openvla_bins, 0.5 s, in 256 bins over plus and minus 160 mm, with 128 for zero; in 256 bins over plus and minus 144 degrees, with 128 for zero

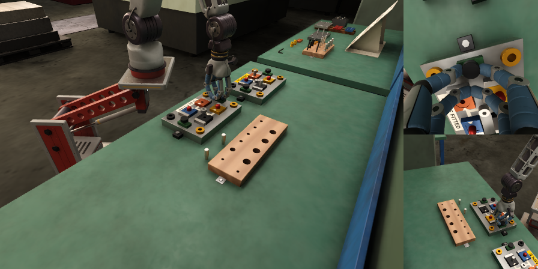R 58 -151 928, -2 79 62, 63 49 -60, 20, tips 18 -17 146, 18 19 146, -18 5 141, -18 -4 141. Base. Camera 503, 2 -79 -61

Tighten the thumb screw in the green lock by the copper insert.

126 124 133 127 147 142 10 127 126 130 128 129 129 128 129 129 128 127 129 128 128 128
